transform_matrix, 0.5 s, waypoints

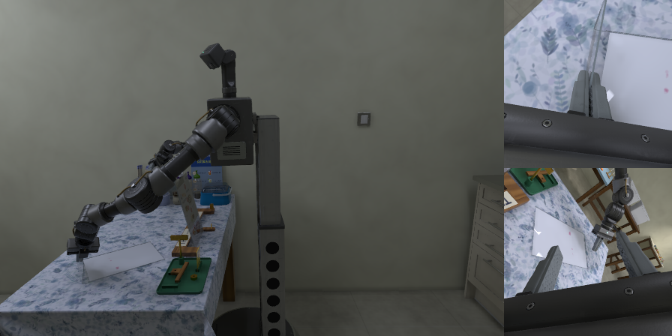R 463 -169 293, -1 96 -27, 38 26 89, 70. L 688 226 58, 46 -43 -78, -83 -52 -21, 2. Base. Camera -10 1489 705, -2 -97 -23, -100 3 -3
right matrix: -0.924 0.382 -0.011 0.463 0.094 0.257 0.962 -0.169 0.370 0.888 -0.273 0.293; gripper: 0.070
left matrix: 0.313 -0.832 0.458 0.688 -0.743 -0.515 -0.428 0.226 0.592 -0.206 -0.779 0.058; gripper: 0.002
base: 0.000 0.000 0.000

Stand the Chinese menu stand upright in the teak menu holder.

left matrix: 0.356 -0.843 0.403 0.683 -0.722 -0.522 -0.454 0.210 0.594 -0.130 -0.794 0.118; gripper: 0.000
